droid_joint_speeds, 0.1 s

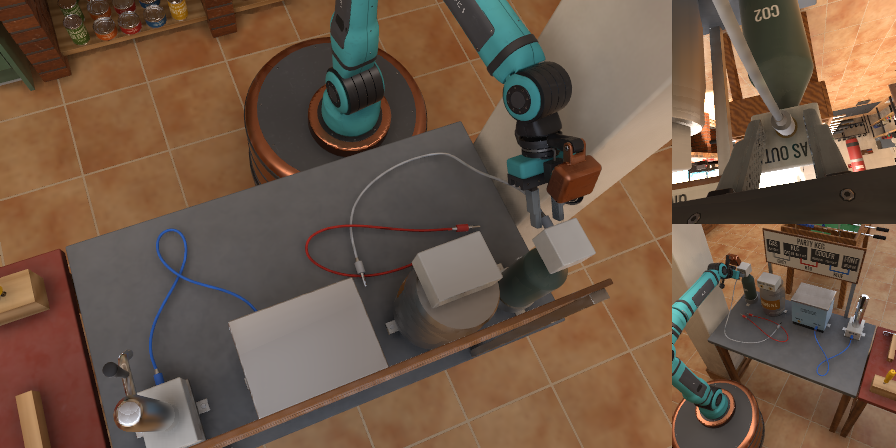R joints 7 -12 108 -12 36 16, 692 -102 277, 73 -21 -65, 27 96 0, 34. Camera 723 -667 1161, -25 26 -93, 59 80 7

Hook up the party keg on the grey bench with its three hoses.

[-0.02, -0.15, -0.01, 0.02, 0.17, -0.02, 0.69]
